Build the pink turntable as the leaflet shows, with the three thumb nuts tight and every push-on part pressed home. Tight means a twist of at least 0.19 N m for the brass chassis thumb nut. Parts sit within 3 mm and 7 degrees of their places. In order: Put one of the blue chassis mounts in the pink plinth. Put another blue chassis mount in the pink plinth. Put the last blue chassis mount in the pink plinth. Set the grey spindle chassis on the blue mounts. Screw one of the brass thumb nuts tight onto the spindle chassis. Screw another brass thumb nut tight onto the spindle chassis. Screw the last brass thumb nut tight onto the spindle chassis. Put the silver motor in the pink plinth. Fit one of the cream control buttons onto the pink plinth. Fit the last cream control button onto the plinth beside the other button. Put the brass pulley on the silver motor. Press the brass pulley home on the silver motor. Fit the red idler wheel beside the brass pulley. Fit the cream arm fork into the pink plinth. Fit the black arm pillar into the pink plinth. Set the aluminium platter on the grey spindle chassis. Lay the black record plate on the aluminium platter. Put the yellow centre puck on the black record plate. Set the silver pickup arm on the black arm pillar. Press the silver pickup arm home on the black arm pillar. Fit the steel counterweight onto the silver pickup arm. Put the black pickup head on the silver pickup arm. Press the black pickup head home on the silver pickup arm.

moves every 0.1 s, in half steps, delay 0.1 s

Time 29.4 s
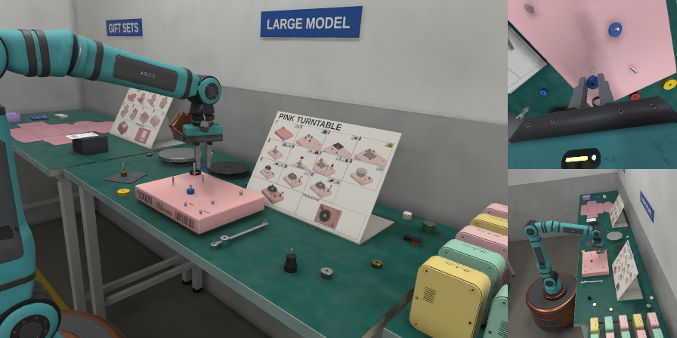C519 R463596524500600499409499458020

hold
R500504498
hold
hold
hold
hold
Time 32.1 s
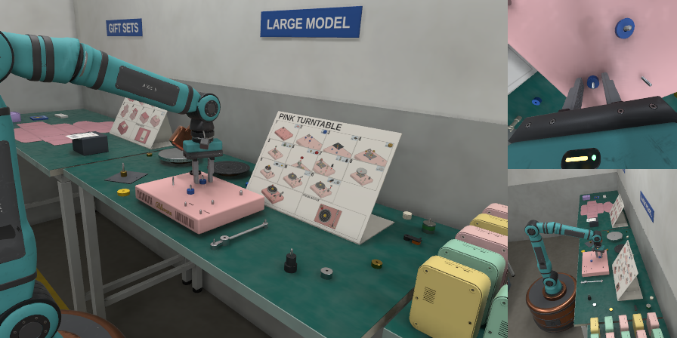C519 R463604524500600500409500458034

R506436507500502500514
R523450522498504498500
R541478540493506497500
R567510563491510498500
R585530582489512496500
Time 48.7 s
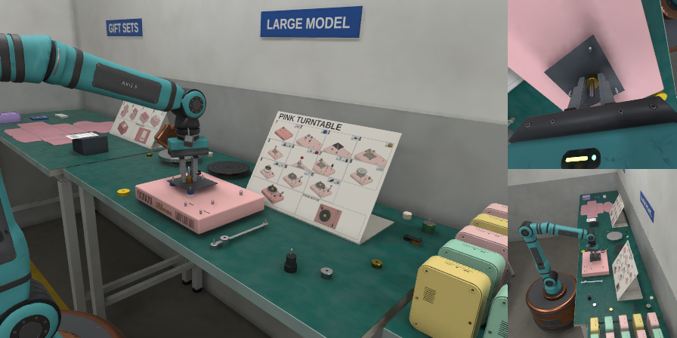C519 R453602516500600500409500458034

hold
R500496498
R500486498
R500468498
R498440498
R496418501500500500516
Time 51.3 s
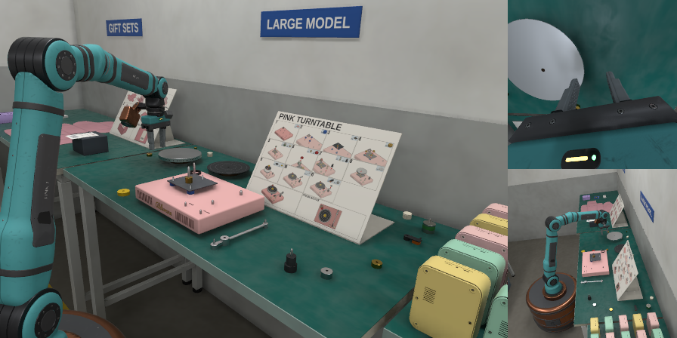C519 R403604614501600499456500410050

R431524624502474502500
R438522612502478500500
R455522584500484500500
R469520554500488500500
R485514526
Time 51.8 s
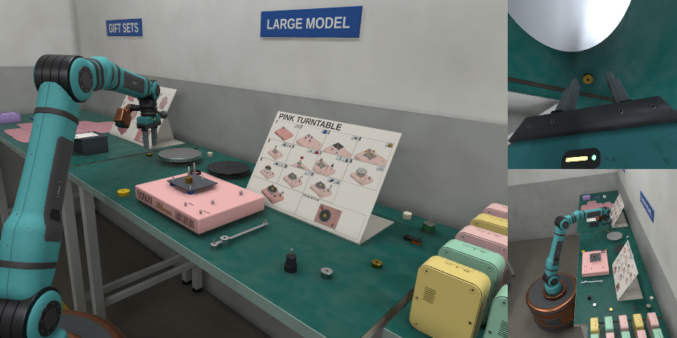C519 R391609639500600499472500404050

R492506508
hold
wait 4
R500496498
hold
hold
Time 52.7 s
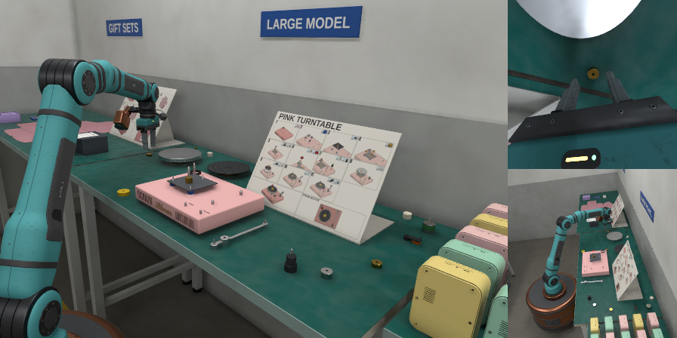C519 R389611641500600500474500403050

hold
R499498496
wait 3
R498510498
R497522497
R497538495
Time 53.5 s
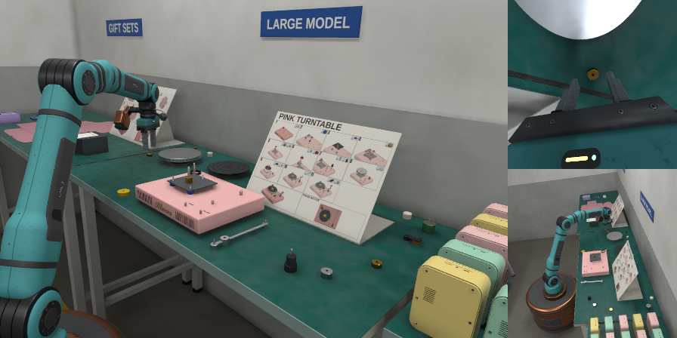C519 R389612641500600500474500403050

R497542495502500500500
R497532497
R498516498
hold
hold
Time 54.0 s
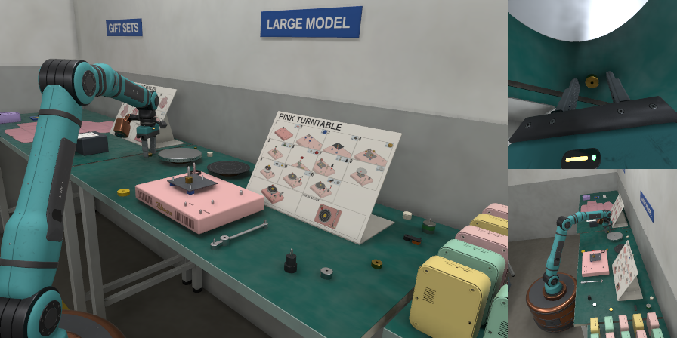C519 R389620640500600500474500403050

R498496498500500500460
R498496498500500500460
R498496498500500500460
R500498498500500500475
hold
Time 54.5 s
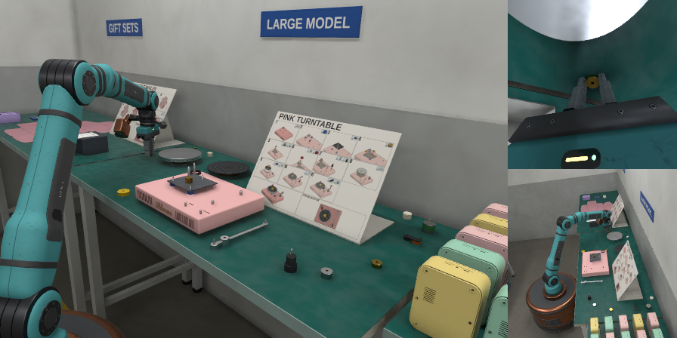C519 R389619640500600500474500403023

hold
R500486498
R499472496
R506454480500498500500
R514448460500496500500
R529454428500492500500
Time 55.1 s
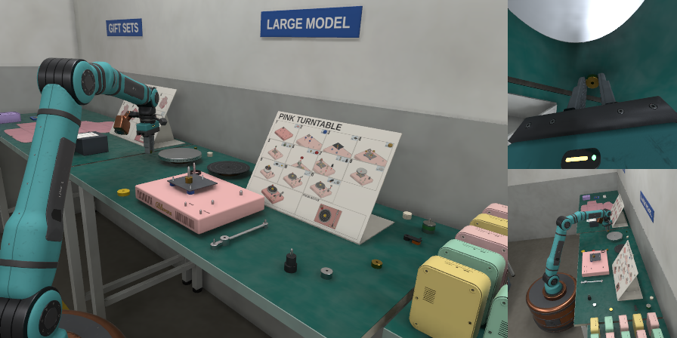C519 R390613638500600500475500403023

R542464401500488500500
R553470378500484500500
R559472366500484500500
R558474363500484500500
R560474362498484498500
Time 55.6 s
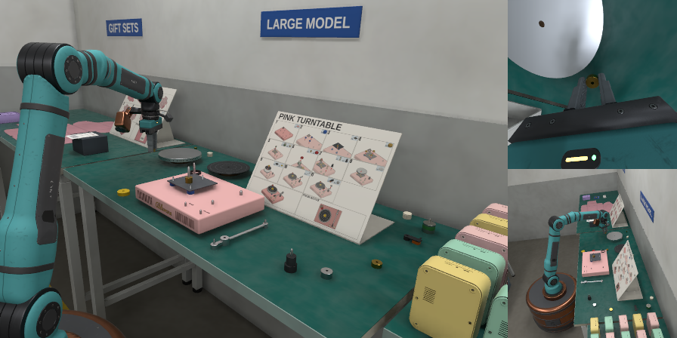C519 R402607612499600501486501401023

R560474362498484498500
R560474362498484498500
R560472362500484500500
R560472360500482500500
R560472362498482498500
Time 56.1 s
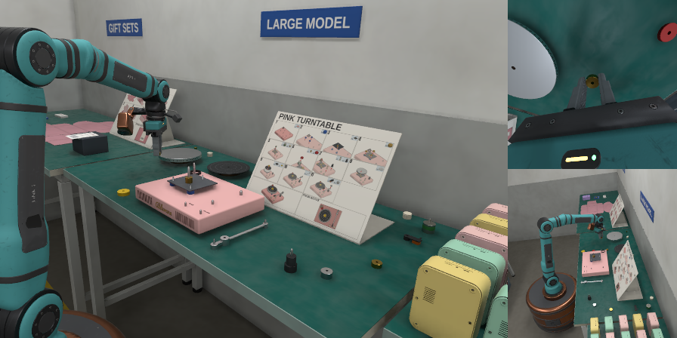C519 R415602581499600501500501400023

R560474362498484498500
R560474362498484498500
R560474362500484498500
R560472360500484498500
R560472362498484498500
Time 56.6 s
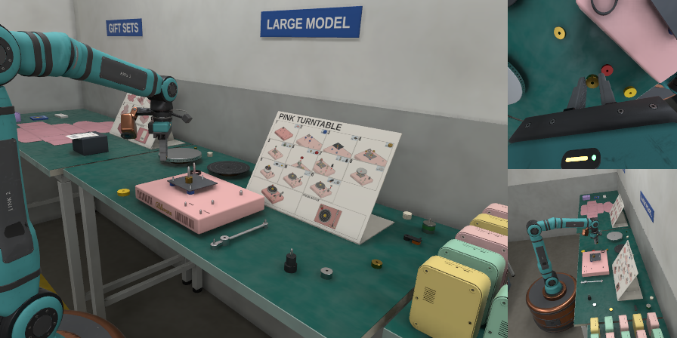C519 R428596550500600501513501401023

R561472364498484498500
R558476371498484498500
R548484389498486498500
R538492412498490498500
R525510445498494498500
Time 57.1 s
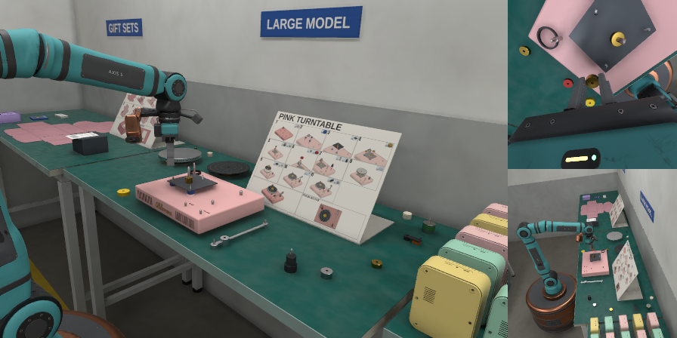C519 R439592523500600501524501403023

R514522470
R506528489
R499524496
R498514498
hold
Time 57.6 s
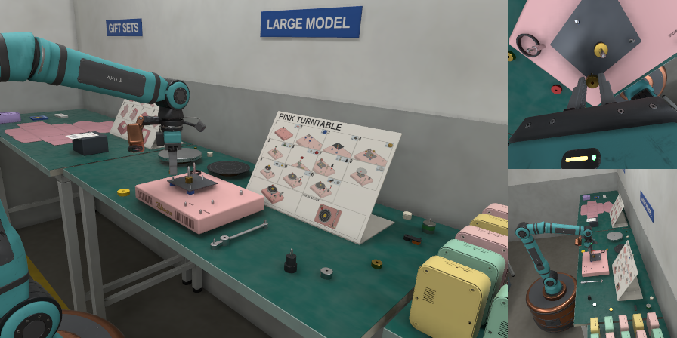C519 R441598519500600500525500403023

hold
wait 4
R498506500502498500500
R498514500
R498522500
R498522498
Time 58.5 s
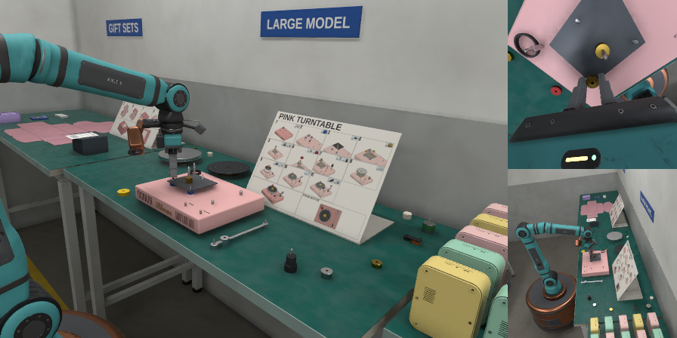C519 R441600519500600501526501404023

R500516498
R500506500500508500500
R500502498500546500500
R500502498500588500500
R500502498500620500500
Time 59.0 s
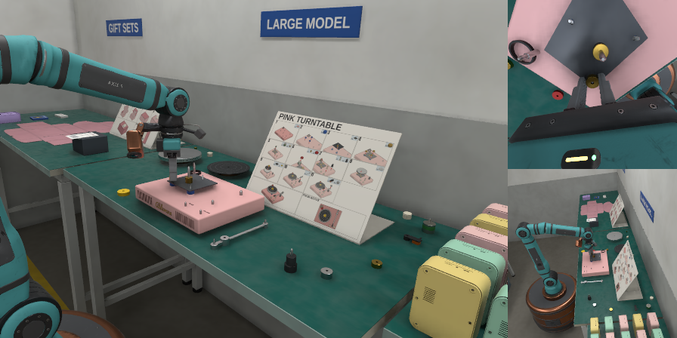C519 R441602519500600501502501400023

R500502498500630500500
R498502498500632500500
R498502498500632500500
R498502498500632500500
R498502498500632500500
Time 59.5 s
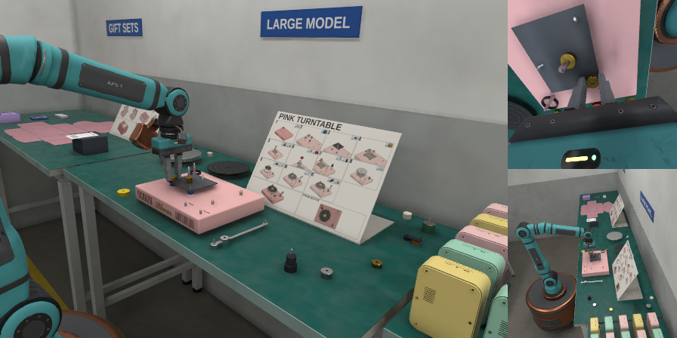C519 R441602519500600500416500445023

R498502498500632500500
R498502498500632500500
R498502498500632500500
R498502498500632500500
R498502500500632498500
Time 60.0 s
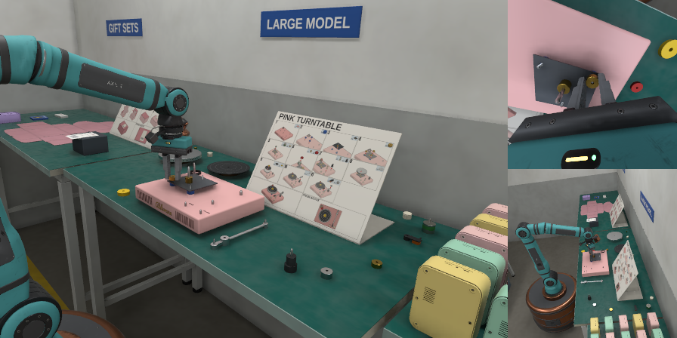C519 R441602519500600500410500543023

R498502500500632498500
R498502500500632500500
R498502500500632500500
R498502500500632498500
R498502500500632498500
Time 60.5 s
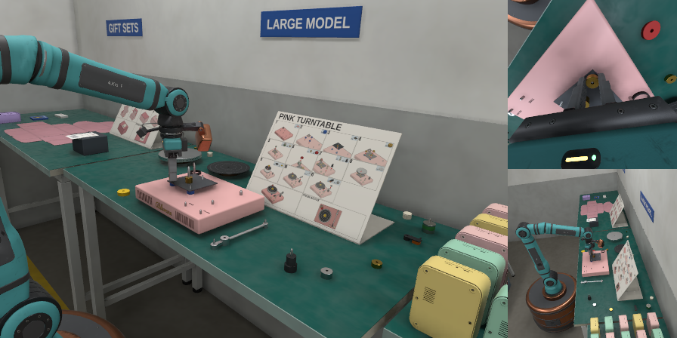C519 R441602519500600500490500600023

R498502500500632500500
R500502500498632500500
R500502500498632500500
R500502500500632500500
R500502500500632500500
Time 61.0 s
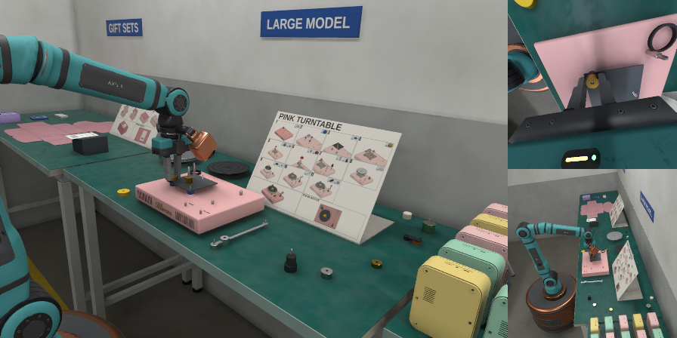C519 R441602519500600500580500560023

R500502500500632500500
R500502500498632500500
R500502500500624500500
R500502500500586500500
hold
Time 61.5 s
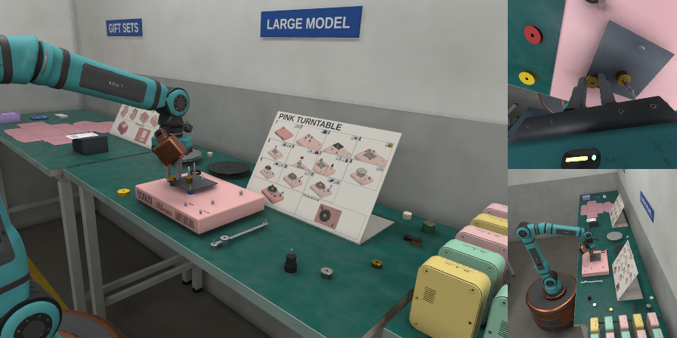C519 R441602519500600500596500470023

R500502500500512500500
hold
hold
R500502500500500500510
hold
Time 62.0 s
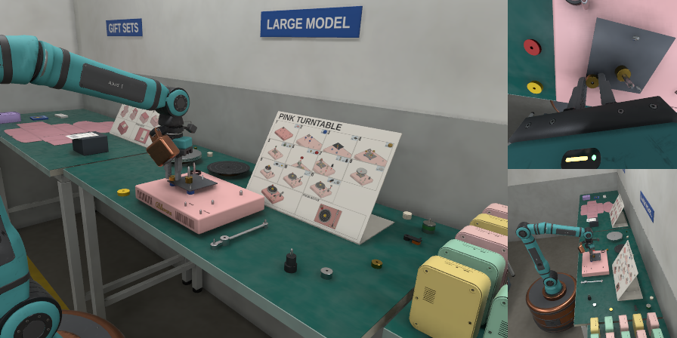C519 R441602519500600500594500466026

hold
hold
R498496498500494500500
R498496498500454500500
R498496498500410500500
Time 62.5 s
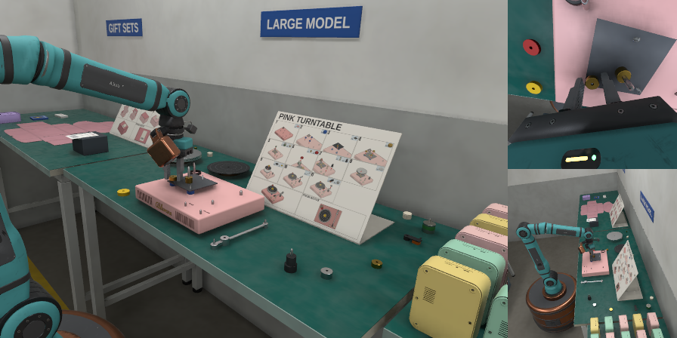C519 R441603520499600500596501473033

R497498497500378500500
R497498497500370500500
R498498498500368500500
R498498498500368500500
R498498498502366500500
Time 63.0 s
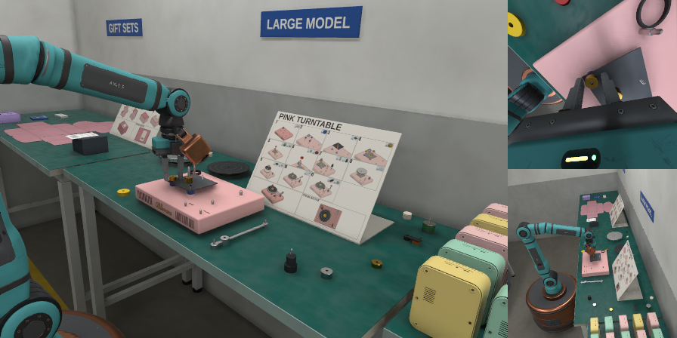C519 R441603519499600499575501566033

R498498498502366500500
R500496498502368500500
R500496498500368500500
R499498496500368500500
R498498498500368500500
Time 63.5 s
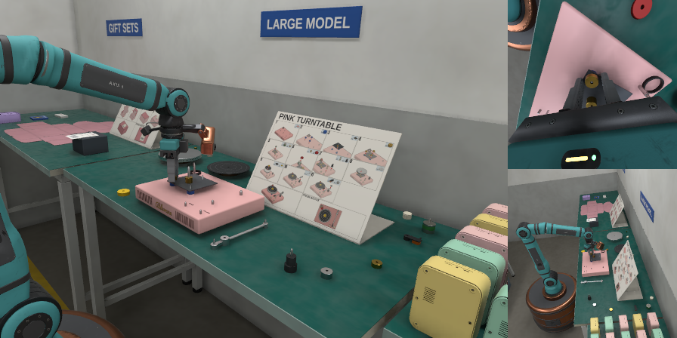C519 R441603519500600499481501598033

R498498498502368500500
R498498498502368500500
R500498498500368500500
R500498498500368500500
R498498498500366502500
